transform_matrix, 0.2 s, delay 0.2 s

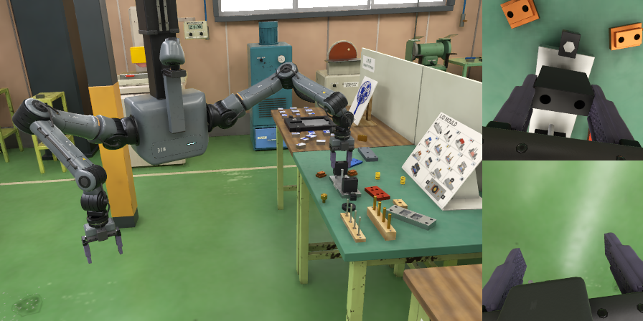R 362 -394 782, 0 0 -100, 0 -100 0, 94. L 404 623 902, 0 0 -100, 42 91 0, 58. Base. Camera 1660 -510 1574, -83 43 -36, 47 88 -4
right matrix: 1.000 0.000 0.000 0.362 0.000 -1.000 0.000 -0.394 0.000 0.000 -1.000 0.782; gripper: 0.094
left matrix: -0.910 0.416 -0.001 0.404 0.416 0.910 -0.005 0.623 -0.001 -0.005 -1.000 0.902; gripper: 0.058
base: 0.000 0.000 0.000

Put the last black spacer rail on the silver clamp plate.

right matrix: 1.000 0.000 0.000 0.363 0.000 -1.000 0.000 -0.393 0.000 0.000 -1.000 0.782
left matrix: -0.909 0.417 -0.001 0.404 0.417 0.909 -0.003 0.623 -0.001 -0.003 -1.000 0.898; gripper: 0.048
